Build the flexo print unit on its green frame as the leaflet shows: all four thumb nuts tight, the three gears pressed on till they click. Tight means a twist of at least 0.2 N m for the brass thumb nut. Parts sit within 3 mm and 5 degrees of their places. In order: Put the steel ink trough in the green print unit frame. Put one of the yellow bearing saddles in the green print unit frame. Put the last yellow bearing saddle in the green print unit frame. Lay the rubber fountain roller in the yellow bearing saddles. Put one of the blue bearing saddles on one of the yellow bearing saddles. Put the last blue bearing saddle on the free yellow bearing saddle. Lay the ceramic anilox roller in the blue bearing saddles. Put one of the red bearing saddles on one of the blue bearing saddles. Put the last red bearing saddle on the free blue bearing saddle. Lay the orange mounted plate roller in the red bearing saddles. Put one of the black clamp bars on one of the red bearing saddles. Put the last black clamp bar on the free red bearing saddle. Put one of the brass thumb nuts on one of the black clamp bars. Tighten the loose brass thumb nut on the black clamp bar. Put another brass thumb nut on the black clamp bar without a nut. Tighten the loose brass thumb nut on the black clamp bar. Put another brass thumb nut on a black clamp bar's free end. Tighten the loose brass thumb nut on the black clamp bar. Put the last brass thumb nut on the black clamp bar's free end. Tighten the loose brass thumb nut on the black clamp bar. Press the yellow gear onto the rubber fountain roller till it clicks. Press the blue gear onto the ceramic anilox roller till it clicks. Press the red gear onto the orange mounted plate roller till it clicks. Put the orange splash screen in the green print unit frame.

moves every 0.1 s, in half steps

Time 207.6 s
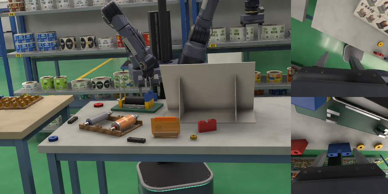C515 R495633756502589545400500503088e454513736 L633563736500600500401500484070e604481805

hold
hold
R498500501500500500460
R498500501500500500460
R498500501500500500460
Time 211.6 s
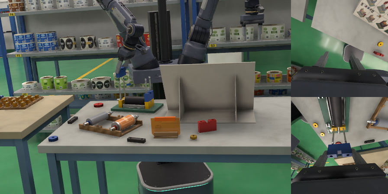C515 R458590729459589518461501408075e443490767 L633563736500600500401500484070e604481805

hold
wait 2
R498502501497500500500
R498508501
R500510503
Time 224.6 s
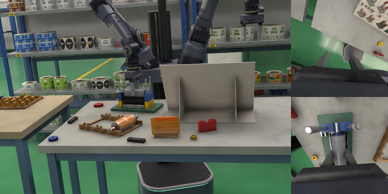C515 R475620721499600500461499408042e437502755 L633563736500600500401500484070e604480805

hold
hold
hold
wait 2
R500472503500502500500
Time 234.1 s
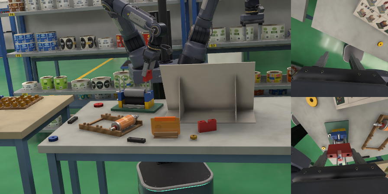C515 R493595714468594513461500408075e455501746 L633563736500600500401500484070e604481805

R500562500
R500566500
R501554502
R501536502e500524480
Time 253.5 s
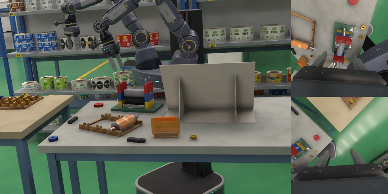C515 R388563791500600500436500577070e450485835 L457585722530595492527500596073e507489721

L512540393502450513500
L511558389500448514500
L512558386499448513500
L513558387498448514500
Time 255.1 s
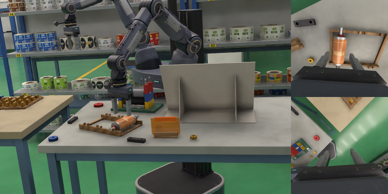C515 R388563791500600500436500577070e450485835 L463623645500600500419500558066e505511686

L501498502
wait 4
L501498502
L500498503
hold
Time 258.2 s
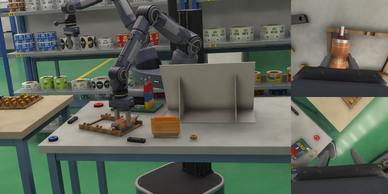C515 R388563791500600500436500577070e450485835 L463635645500600500418500558050e501519683

L501472502
L502446506500496500500
L506432525500482500500
L510436552500466500500
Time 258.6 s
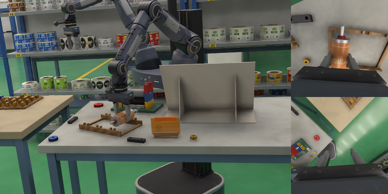C515 R388563790500600500436500577070e450485835 L464627647500600500415500553050e503512686

L512436572500454500500
L513436584500446500500
L517438589500442500500
L516438592500438500500e510442586
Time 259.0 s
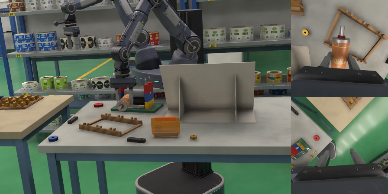C515 R388563791500600500436500577070e450485835 L466614665499600500401500516050e506498701

L514438588500440500500
L515436590500440500500
L517438589502440499500
L516440592502440499500
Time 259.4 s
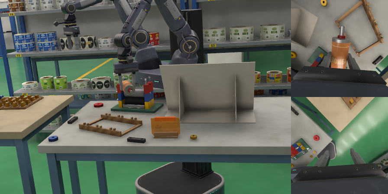C515 R388563791500600500436500577070e450485835 L469602684500600500404499471050e511486720

L515444590500442500500
L516446592500440500500
L517458589500440500500
L517472589500440500500
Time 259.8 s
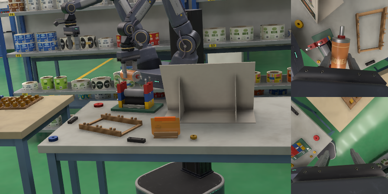C515 R388563791500600500436500577070e450485835 L473591703500600500426499433050e521480737

L516484584500442500500
L515498576502448499500
L512528558502460499500
L507554534500476500500
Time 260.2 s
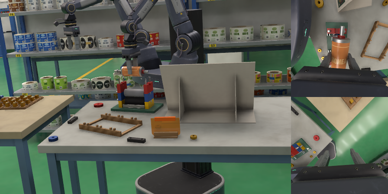C515 R388563791500600500436500577070e450485835 L475593720500600500457500410050e523480750

L503556515500490500500
L503542505
L504520499
hold
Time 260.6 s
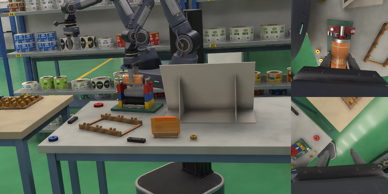C515 R388563791500600500436500577070e450485835 L475603722500600500461500408050e516483750

hold
hold
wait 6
L503496498
hold
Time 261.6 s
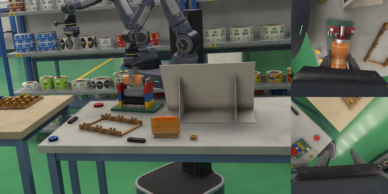C515 R388563791500600500436500577070e450485835 L476603721500600500461500408050e516483750

hold
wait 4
L503498500
L503500500500498500500
L503504500
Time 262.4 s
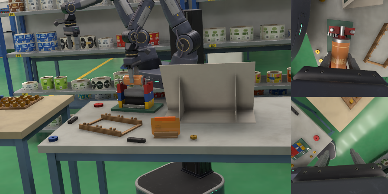C515 R388563791500600500436500577070e450485835 L476603721500600500461500408050e515483750

L502506499
L504506499
L503506500
L503506500
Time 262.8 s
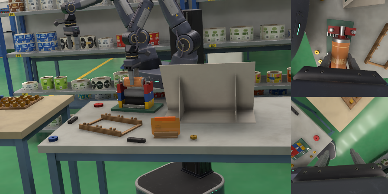C515 R388563791500600500436500577070e450485835 L476606721500600500461500408050e513484749

L502506499
L503506500
L503508500
L503506500
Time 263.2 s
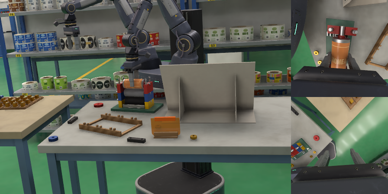C515 R388563791500600500436500577070e450485835 L476608721500600500461500408050e511485749

hold
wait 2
L502500499501500502515
L502500499501500502511
hold
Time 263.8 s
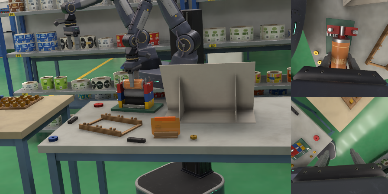C515 R388563791500600500436500577070e450485835 L476609721500600500461500408050e511485748

hold
hold
hold
L506500501
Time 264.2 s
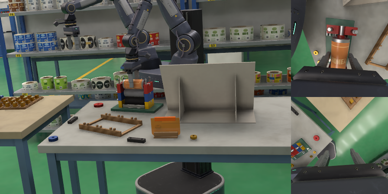C515 R388563791500600500436500577070e450485835 L475609721500600500461500408061e511485748

hold
hold
hold
L499468498
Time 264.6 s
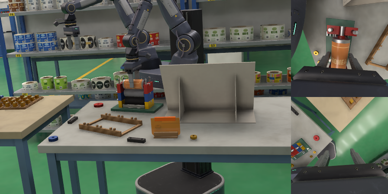C515 R388563791500600500436500577070e450485835 L476608721500600500461500408061e511485748

L491434494498500501500
L467416484500498503500
L441414473502496506535
L415420460504496509500
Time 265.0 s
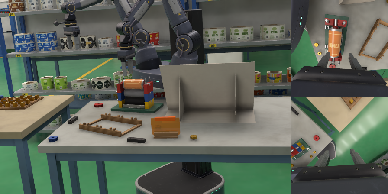C515 R388563791500600500436500577070e450485835 L466591717496600501463500407061e519482749

L402440452505494514500
L393488451505494514500
L393536451505494514500
L397570453505496514500
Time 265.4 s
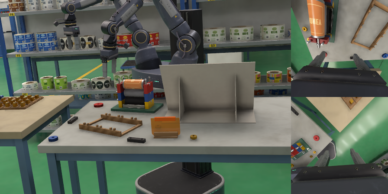C515 R388563791500600500436500577070e450485835 L443591707487599504467500406096e507487742

L403582454503496515500
L405586457503494515500
L405586457504494516500
L404586456504494516500
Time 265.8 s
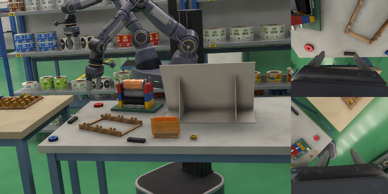C515 R388563791500600500436500577070e450485835 L422609698477597507470500404096e488502731

L406586454503496515500
L414580459502496513500
L423570464504496512500
L441554473503496510500
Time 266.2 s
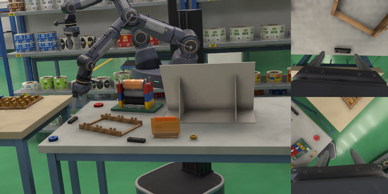C515 R388563791500600500436500577070e450485835 L404626689470595509473500404096e476522720

L462538481501498509500
L481516491
L496504498
hold
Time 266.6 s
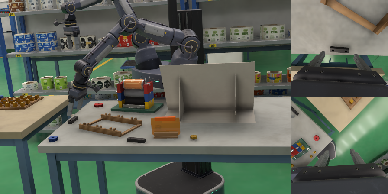C515 R388563791500600500436500577070e450485835 L400629688467594509474500404096e474530717

hold
hold
L496522501500498500492
L490542503500496500500
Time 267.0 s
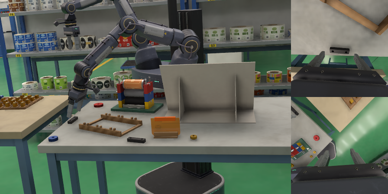C515 R388563791500600500436500577070e450485835 L399633688467594508475500403096e473531717

L488546504
L490534503
L495518503
L501506502
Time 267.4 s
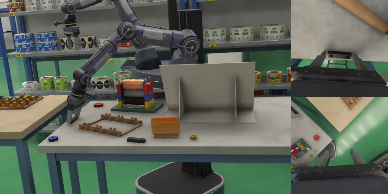C515 R388563791500600500436500577070e450485835 L396639688467594508475500403088e471539717

hold
L503498500501500502460
L502498499501500502460
L502498499500500500460
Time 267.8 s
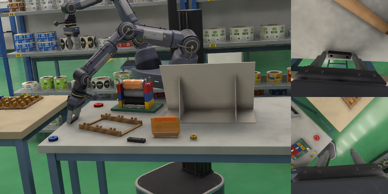C515 R388563791500600500436500577070e450485835 L396639688467594509475500403078e471538717

L503498500500500500460
L503498500500500500490
L504498499500500500490
L502498499500500500490
L503498500
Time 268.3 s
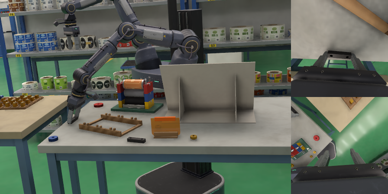C515 R388563791500600500436500577070e450485835 L396639688467594509475500403075e471539717

hold
hold
hold
hold
L511470505
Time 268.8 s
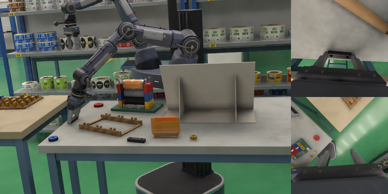C515 R388563791500600500436500577070e450485835 L397639688467594509475500403075e471539717

L523442511500502500500
L549422527500504500500e525410529
L575420542500504500500
L589416552500506500500
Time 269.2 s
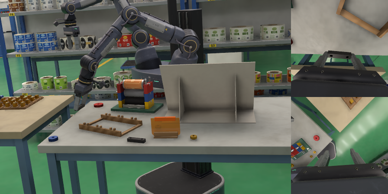C515 R388563791500600500436500577070e450485835 L408622695466594509473499404075e477520722

L592420552
L593418554502506499500
L593418554502506499500
L592420552500506497500
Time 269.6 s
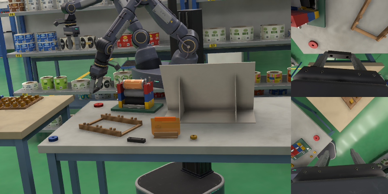C515 R388563791500600500436500577070e450485835 L428605707467594511469500405075e493497728

L595422553499506498500
L601434558499508498500
L605450560502508499500
L604470559502506499500
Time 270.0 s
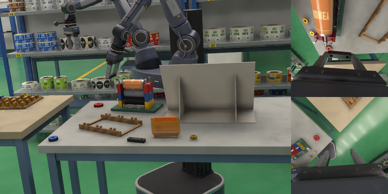C515 R388563791500600500436500577070e450485835 L449592719467594512464500407075e515482735

L589490549499506498500
L571502540
L549506527
L527504513502502499500
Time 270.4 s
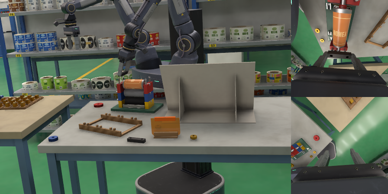C515 R388563791500600500436500577070e450485835 L462593727468594513462500408075e527478736

L511500505
hold
hold
hold
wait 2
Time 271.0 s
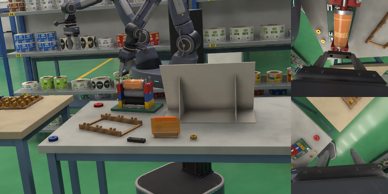C515 R388563791500600500436500577070e450485835 L462593727469594513461500408075e528477736

L491500504
L480502507
L481508508
L487512507
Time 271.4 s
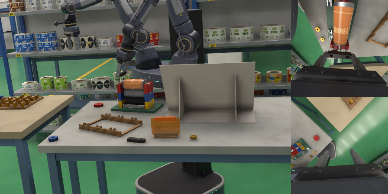C515 R388563791500600500436500577070e450485835 L458594728469594513461500408075e525478737

hold
hold
hold
hold
L502500499
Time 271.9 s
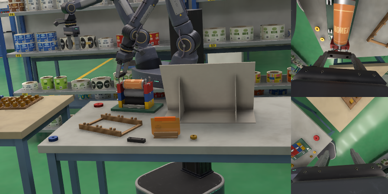C515 R388563791500600500436500577070e450485835 L458595729468594513461500408075e523479737

L502504499498498501500
L503508500
L506510501
L504510499
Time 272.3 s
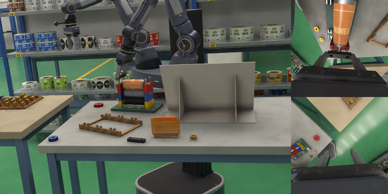C515 R388563791500600500436500577070e450485835 L458596729468594512462499407075e522479737

L503508500
hold
hold
hold
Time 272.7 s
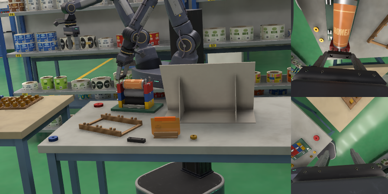C515 R388563791500600500436500577070e450485835 L458598729468594512462499407075e521480736

L502512499
L502524499
L503526500
L503518500
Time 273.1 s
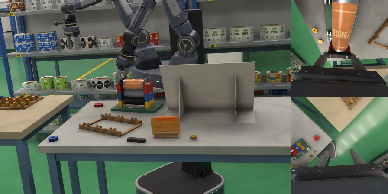C515 R388563791500600500436500577070e450485835 L458602729468594512462499407075e518481734

L504510499
hold
hold
hold
L503498500500500500514
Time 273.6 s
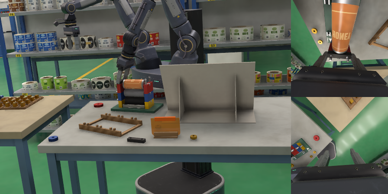C515 R388563791500600500436500577070e450485835 L458603729468594512462499407075e517482733

L503498500500500500513
hold
hold
hold
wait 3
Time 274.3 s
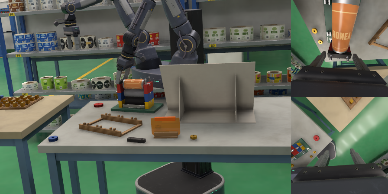C515 R388563791500600500436500577070e450485835 L458603729468594512462499407088e517481733

L509474489500504500500
L517452473500510500500
L521452440498522497500
L522466408497534492500
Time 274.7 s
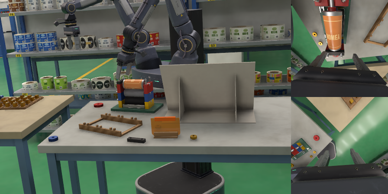C515 R388563791500600500436500577070e450485835 L461595720471595515451499413088e523479732

L522478383496542491500
L523488375494548492508
L526504371493550493500
L525520376493548493500
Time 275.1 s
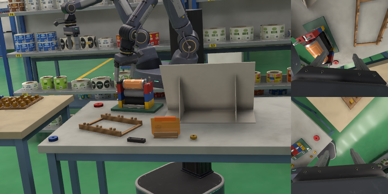C515 R388563791500600500436500577070e450485835 L466594693483597519424500435091e521482718

L523536375491548494500
L522546376491546494500
L523550380489546495500
L521552379489546495500
